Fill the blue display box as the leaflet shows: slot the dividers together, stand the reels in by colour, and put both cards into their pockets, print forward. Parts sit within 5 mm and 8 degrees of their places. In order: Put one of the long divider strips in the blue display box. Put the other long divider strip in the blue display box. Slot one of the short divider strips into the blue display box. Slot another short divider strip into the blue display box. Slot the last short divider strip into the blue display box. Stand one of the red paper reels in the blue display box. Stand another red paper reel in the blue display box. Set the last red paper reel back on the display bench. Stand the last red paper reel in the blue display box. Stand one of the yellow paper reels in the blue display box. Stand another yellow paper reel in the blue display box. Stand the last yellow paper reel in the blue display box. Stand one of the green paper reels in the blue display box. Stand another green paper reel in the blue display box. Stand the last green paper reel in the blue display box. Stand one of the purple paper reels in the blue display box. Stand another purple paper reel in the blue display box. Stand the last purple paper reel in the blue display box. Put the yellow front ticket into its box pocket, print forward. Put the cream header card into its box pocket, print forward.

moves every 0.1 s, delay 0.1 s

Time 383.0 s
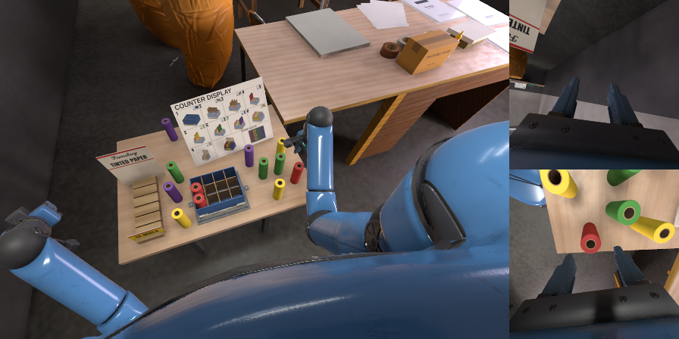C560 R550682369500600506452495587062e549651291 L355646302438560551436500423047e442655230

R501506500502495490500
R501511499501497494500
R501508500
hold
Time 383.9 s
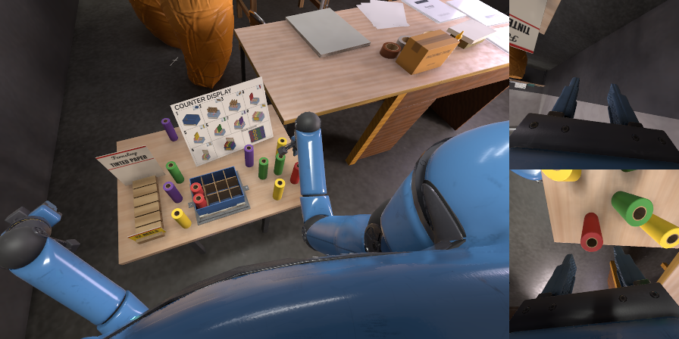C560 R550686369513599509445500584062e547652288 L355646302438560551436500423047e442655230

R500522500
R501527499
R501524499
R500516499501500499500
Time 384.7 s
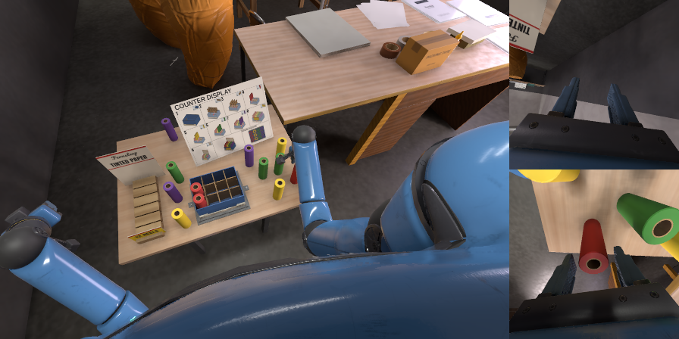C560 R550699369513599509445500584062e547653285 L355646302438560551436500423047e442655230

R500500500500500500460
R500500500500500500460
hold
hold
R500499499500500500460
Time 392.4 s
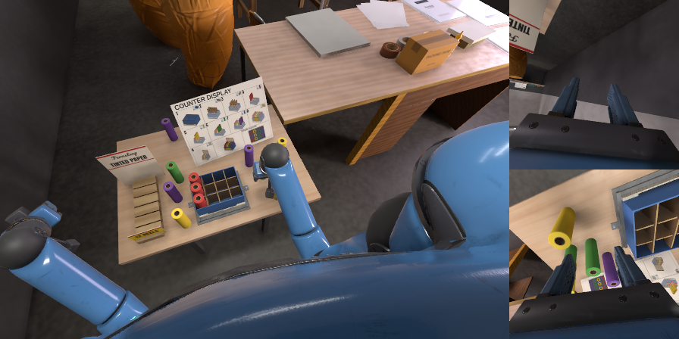C560 R515682348493596526402498480063e547655266 L355646302438560551436500423047e442655230

R532508495502491499500
R516513497501496499500
R506509499500499499500
R501503500
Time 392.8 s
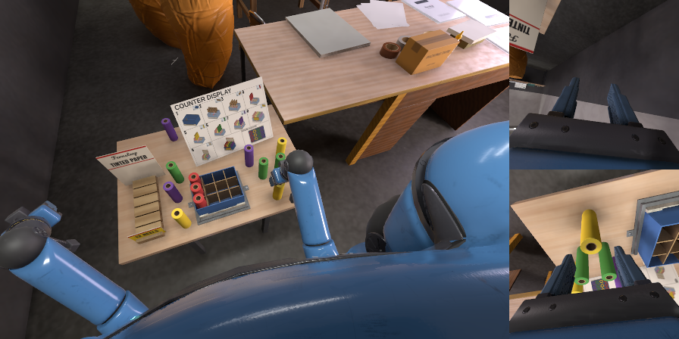C560 R527686346490596528405499469063e550655256 L355646302438560551436500423047e442655230

hold
hold
R500506500
R501514501
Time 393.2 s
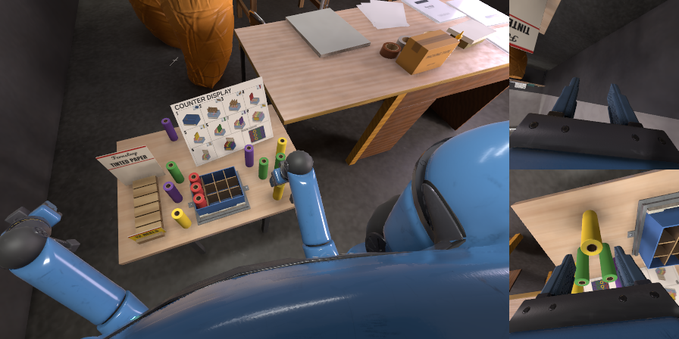C560 R527686346491596528405500469063e550655256 L355646302438560551436500423047e443655230

R502522502
R502527502
R501524501
R501516500
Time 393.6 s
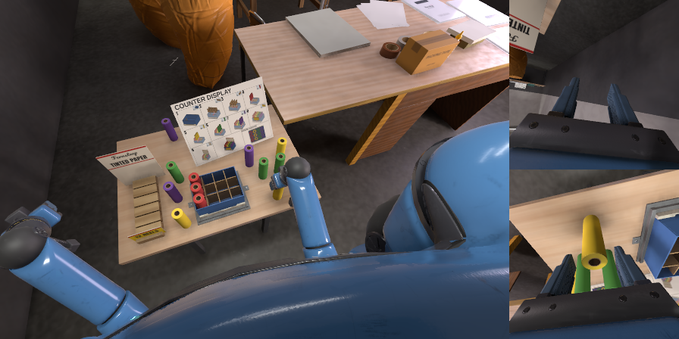C560 R528697347491596527405500469063e550655254 L355646302438560551436500423047e442655230

R501508500
hold
hold
R500499500500500500460
R500500500500500500460
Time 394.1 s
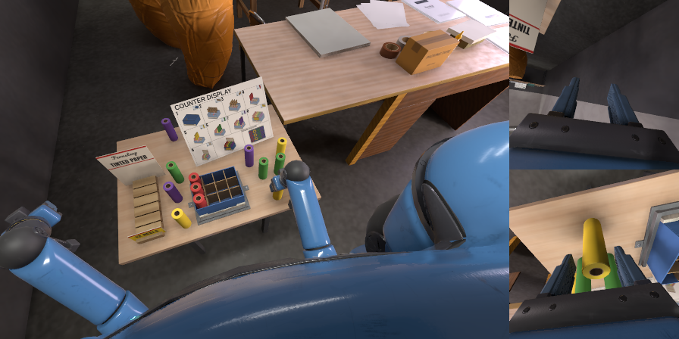C560 R528700347491596528405500469063e550655254 L355646302438560551436500423047e442655230

R500500500500500500460
R500500500500500500460
R500499500500500500460
hold
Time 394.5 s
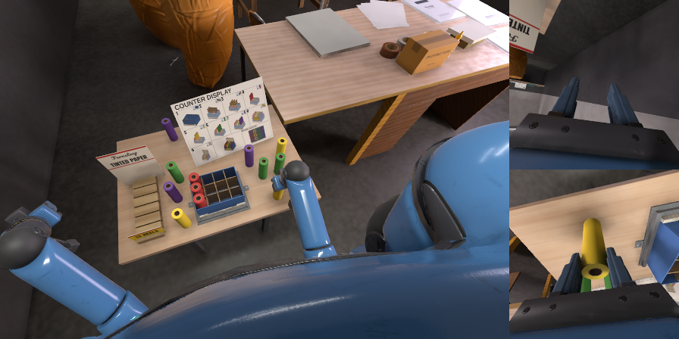C560 R528700347491596528405500469041e550655254 L355646302438560551436500423047e442655230

R500498500
R500492500
R499482500500499500500
R493469502500497499500
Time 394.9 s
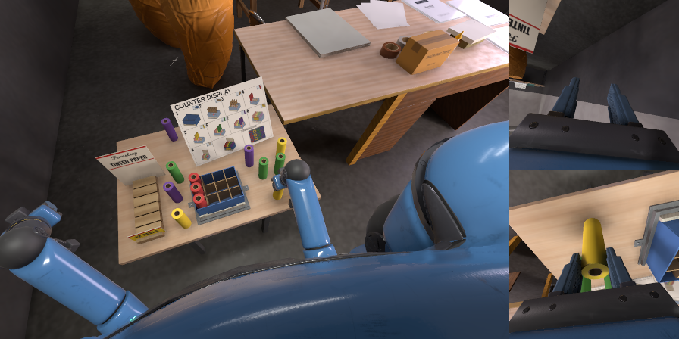C560 R528697347491596528405500469040e550655254 L355646302438560551436500423047e442655230

R485460505500494499500
R471466509500489500500
R458477512500485500500
R453479512500483499500
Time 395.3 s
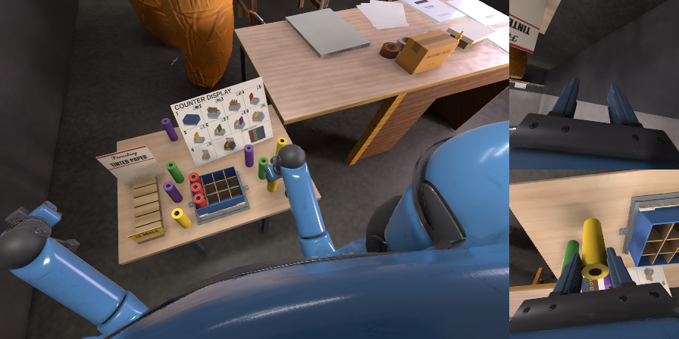C560 R518683350488596527410501457040e548655262 L355646302438560551436500423047e442655231

R453476512500483499500
R452478511500483500500
R451481510500484500500
R450486508500485500500
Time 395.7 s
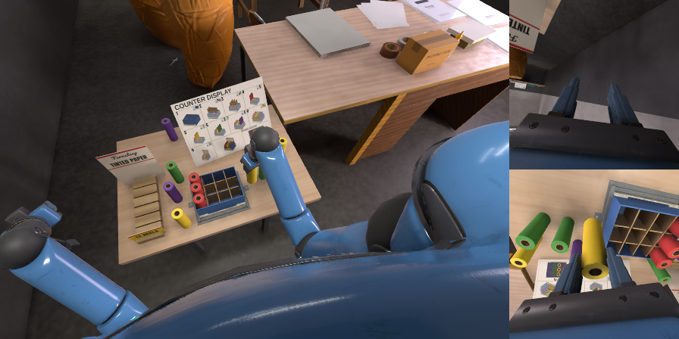C560 R500675355484596523422502437040e541654277 L355646302438560551436500423047e443655230

R448491505500485501500
R447492503500485502500
R448491502500485502500
R450494501500486501500
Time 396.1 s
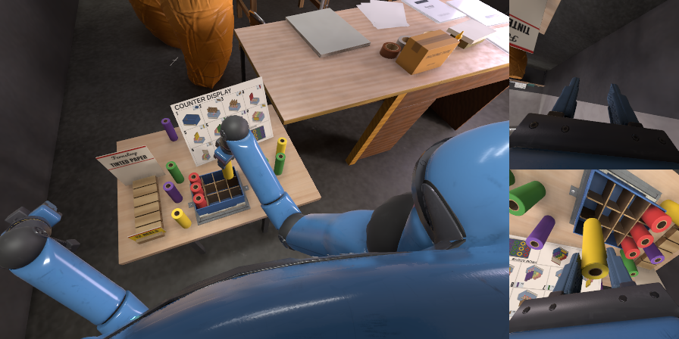C560 R473669358478596518441501419040e530650289 L355646302438560551436500423047e443655230

R454499500500487501500
R469507499500492501500
R486512499500497501500
R496509499500499501500
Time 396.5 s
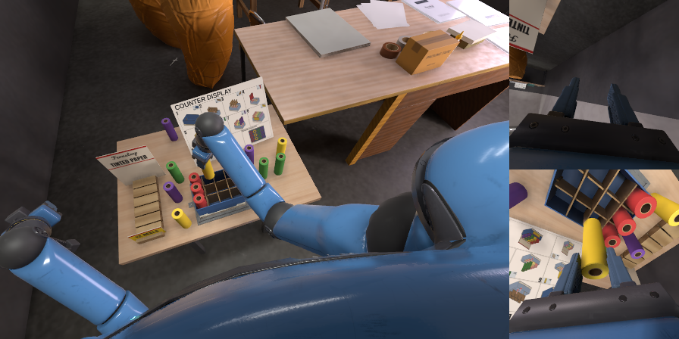C560 R457671358475596514455501411040e521645294 L355646302438560551436500423047e443655230

hold
hold
hold
R497503499
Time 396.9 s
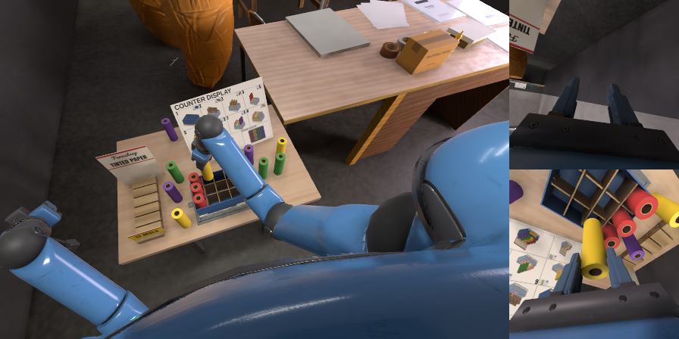C560 R456672358474596513455500411040e520645294 L355646302438560551436500423047e442655230

R494506499500500501500
R496508499
R499510499
R501517499
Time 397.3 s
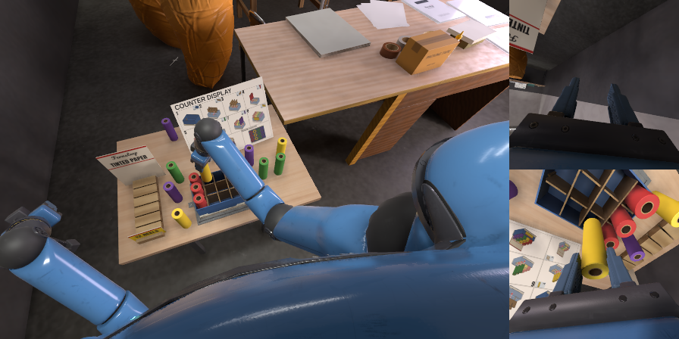C560 R455675358473595513455500411040e521645294 L355646302438560551436500423047e443655230

R501525500
R500534500
R500540500
R500535500
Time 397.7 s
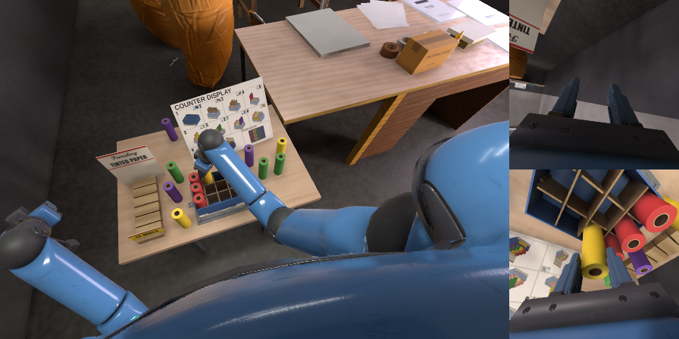C560 R454688358473595513455500411040e522647292 L355646302438560551436500423047e442655230

R501524500
R501512499
hold
hold
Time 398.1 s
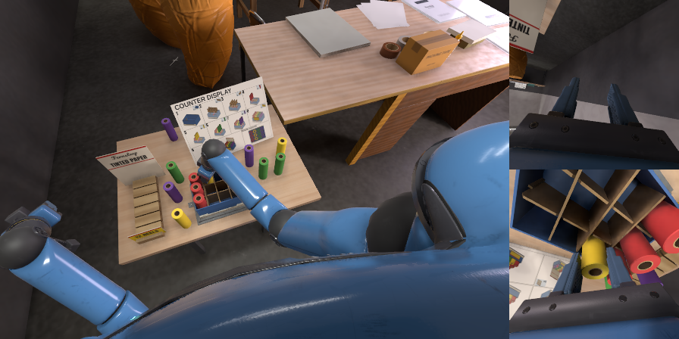C560 R455698358473595514455500411040e524648290 L355646302438560551436500423047e443655230

R500500500
R500500500499500500510
R500500500500500500506
R500500500500500500500
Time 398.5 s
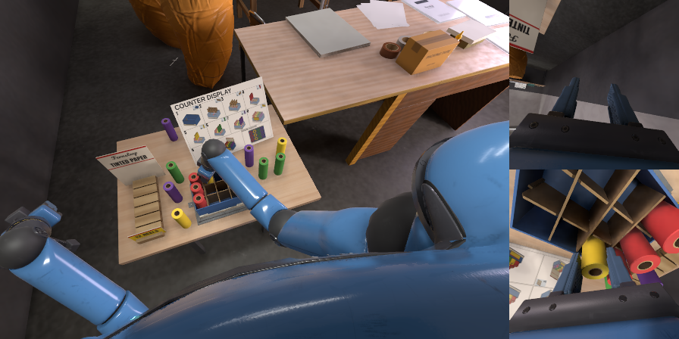C560 R455698358473595513455500411040e523648290 L355646302438560551436500423047e443655230

hold
R500499500
R500492500
R500484500
